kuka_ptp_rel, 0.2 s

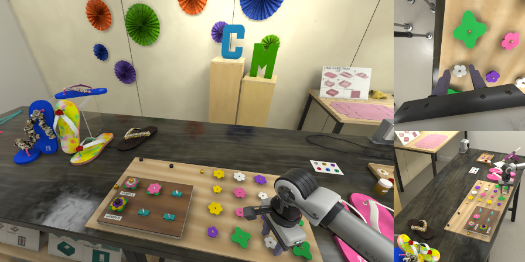R joints 82 91 -84 135 -85 94 -70, 566 -80 31, 0 0 -100, 83 56 0, 44. Torso joints 641. Base. Camera 254 30 555, 80 29 -53, 34 -94 0

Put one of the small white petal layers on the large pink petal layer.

GRIP(25.0)
